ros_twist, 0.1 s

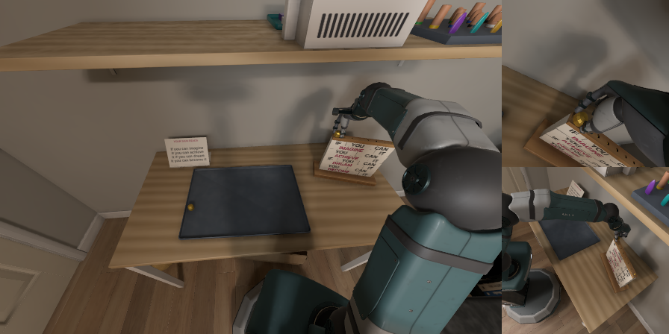R 683 122 1008, 0 0 -100, 99 17 0, 2, tips 1 35 125, 28 58 126, 6 45 72. Base. Head 26 49. Camera 11 207 1437, 60 28 -75, 43 -90 0

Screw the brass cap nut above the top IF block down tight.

twist: {linear: {x: 0.000, y: 0.000, z: 0.000}, angular: {x: 0.00, y: 0.00, z: 0.00}}
gripper: {position: 0.000}
thumb: {thumb_x: 0.003, thumb_y: -0.012, thumb_z: 0.000}
index: {index_x: -0.019, index_y: 0.010, index_z: -0.007}
middle: {middle_x: 0.000, middle_y: 0.000, middle_z: 0.000}
cmd_vel: {linear: {x: 0.000, y: 0.000}, angular: {z: 0.00}}
head: {pan: 0.00, tilt: 0.00}
